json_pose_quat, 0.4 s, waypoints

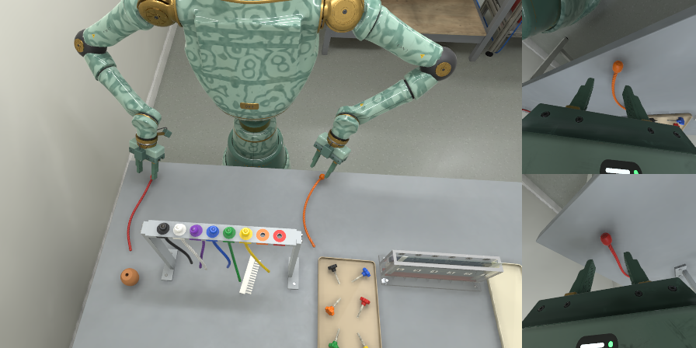R 289 -356 57, 41 -16 -90, 38 93 1, 52. L 235 252 62, 33 -28 -90, 63 78 -1, 52. Base. Camera 887 95 1109, -51 -4 -86, -7 100 0
{"right": {"position": [0.289, -0.356, 0.057], "rotation": [0.220, 0.189, 0.956, -0.039], "gripper": 0.052}, "left": {"position": [0.235, 0.252, 0.062], "rotation": [0.207, 0.323, 0.920, -0.078], "gripper": 0.052}, "base": [0.000, 0.000, 0.000]}

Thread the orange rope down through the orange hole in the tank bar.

{"right": {"position": [0.285, -0.353, 0.047], "rotation": [0.223, 0.154, 0.962, -0.032], "gripper": 0.040}, "left": {"position": [0.234, 0.260, 0.050], "rotation": [0.210, 0.329, 0.917, -0.078], "gripper": 0.040}, "base": [0.000, 0.000, -0.001]}
